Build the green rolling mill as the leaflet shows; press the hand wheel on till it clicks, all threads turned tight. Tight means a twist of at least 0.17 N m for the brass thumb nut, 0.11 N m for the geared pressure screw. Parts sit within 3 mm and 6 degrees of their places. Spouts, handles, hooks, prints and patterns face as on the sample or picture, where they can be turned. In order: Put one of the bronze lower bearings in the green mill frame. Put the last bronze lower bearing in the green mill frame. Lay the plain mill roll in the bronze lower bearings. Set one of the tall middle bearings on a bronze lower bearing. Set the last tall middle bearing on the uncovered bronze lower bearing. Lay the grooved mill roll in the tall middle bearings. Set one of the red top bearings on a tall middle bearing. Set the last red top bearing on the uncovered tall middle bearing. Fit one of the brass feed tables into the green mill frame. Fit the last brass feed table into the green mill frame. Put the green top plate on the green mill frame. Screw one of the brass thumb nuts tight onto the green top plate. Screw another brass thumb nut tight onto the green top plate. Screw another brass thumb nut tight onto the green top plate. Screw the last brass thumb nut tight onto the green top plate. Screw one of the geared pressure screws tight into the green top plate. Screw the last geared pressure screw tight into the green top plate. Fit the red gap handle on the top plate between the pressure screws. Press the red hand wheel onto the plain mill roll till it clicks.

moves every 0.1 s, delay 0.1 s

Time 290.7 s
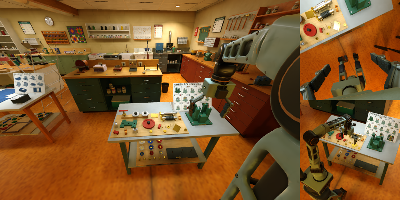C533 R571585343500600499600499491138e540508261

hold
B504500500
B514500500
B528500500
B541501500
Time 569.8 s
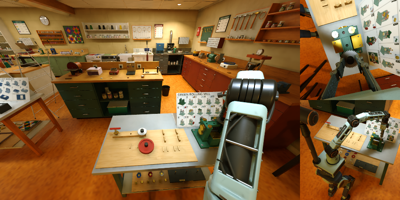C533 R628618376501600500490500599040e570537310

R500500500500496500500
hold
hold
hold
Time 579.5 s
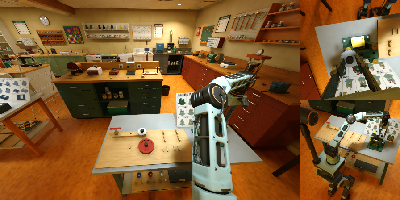C533 R628618376500600500402500479040e554550326

R500500500500460500500
R500500500500451500500
R500500500500447499500
R500500500500447499500e502495495
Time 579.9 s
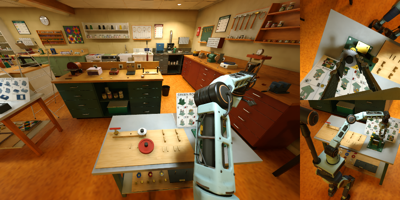C533 R628618376500600500427500432040e556547324

R499500500499447500500
R500500500499447500500
R500500500500446500500
R500500500500447500500
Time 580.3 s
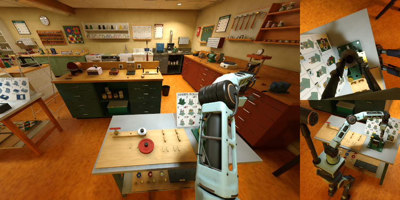C533 R628618376500600499509499400040e558545322

R500500500500447500500
R500499500500448500500e504494495
R500499500500447500500
R499501500500447500500
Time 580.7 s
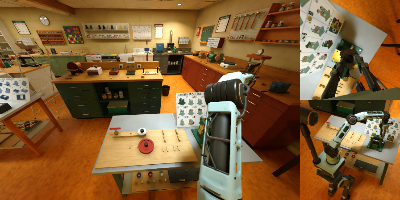C533 R628618376500600500572499431040e561542318

R500500500500447500500
R500499500500447499500
R500500500500447499500e505497495
R500500500500447500500
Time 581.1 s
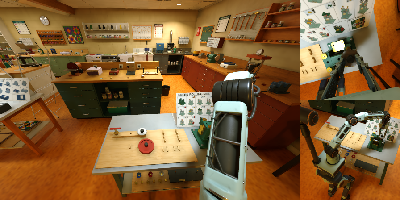C533 R628618376501600500600499505040e564539315

R500499500500446500500
R500499499500447500500
R500501500500447500500
R500501501500449499500
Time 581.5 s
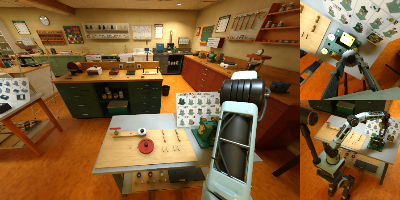C533 R628618376500600500557500582040e567538312

R500500500500454499500e503498497
R499499499500462500500
R500500500500471500500
R500500500500481500481
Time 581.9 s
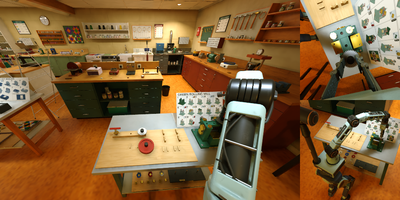C533 R628618376501600500501500600040e569537310

R500500500500490500500
hold
hold
hold
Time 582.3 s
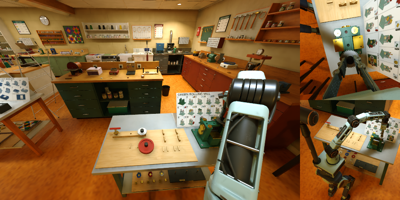C533 R628618376501600500482500598027e570537309

hold
hold
R500500499500513500490
R500500499500528500500
R500500499500540500500
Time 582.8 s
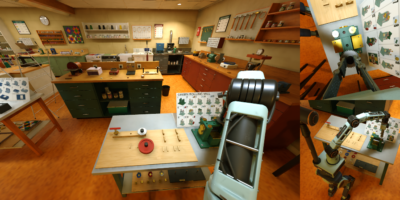C533 R628618376501600500496500600027e570537310

R500500499500548501500
R500500499500552501500
R500500498500553500500
R500500498499554500500e490503508
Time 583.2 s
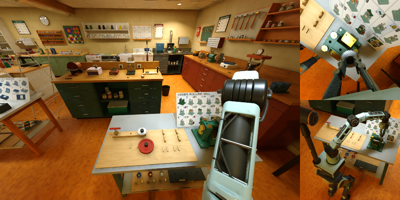C533 R628618376500600500554500584027e568538312

R500500497499553500500
R499500497500552501500
R499500497500553501500
R499500497499552501500e492507508
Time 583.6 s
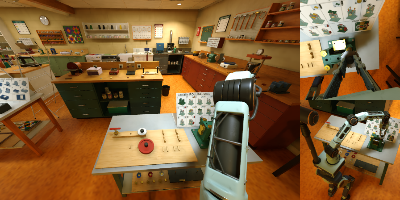C533 R628619376501600501599499511027e564539314

R498500497499553501500
R498500497499552501500
R498500497499553502500
R497500497499554502500
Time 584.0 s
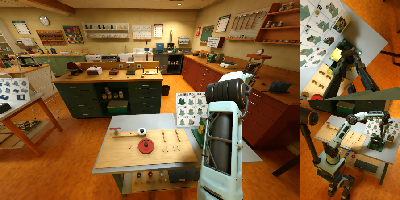C533 R628618376502600500578499437027e561541317

R497500497500553501500e493506508
R497500497500552501500
R497500498500553501500
R496500498500552502500
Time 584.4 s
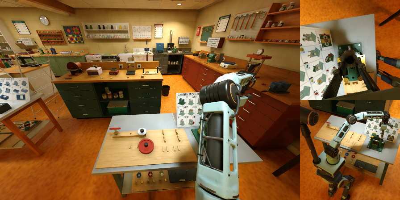C533 R628618376502600500510500400027e558544321

R496500499501552502500e494508507
R496500499501546501500e493507507
R497500499500539500500e495505505
R497500500500532501500
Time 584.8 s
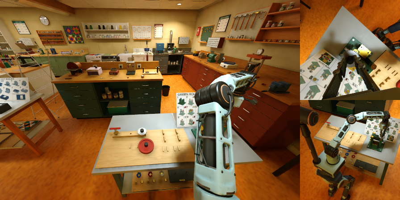C533 R628618376501600500441500419027e556547323

R497500500500528501500
R497500500500526500500
R497500500500526500500
R497500500500526501500
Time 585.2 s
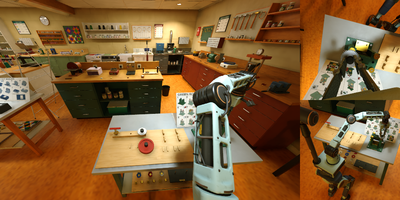C533 R628618376501600499413500450027e555548325

R498500500500525501500
R498500501500519501500
R498500501500513500500
R500500499500495500500
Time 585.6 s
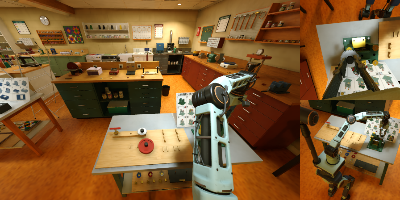C533 R628618376500600499402500479027e555550326

hold
hold
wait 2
R500500499500499500510
R500500499500499500509
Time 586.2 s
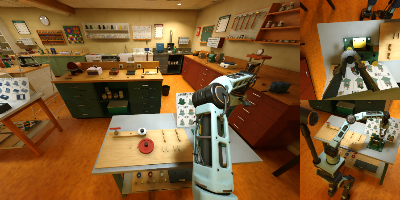C533 R628618376501600500404501473027e555549325

hold
hold
R500497500
R499490500
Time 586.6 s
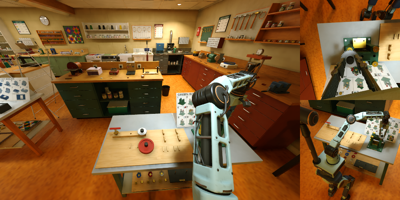C533 R628618376501600500404501472036e555549325

R494483500500498500500
R486478501500493500500
R473485501500486500504
R460500502500481500500
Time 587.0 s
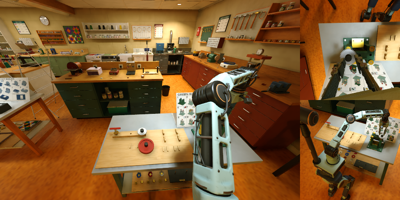C533 R626613376501600500405501470036e554546324

R451510502499477500500e460486493
R448513503499475500500
R448513502500475500500
R449513501500475500500
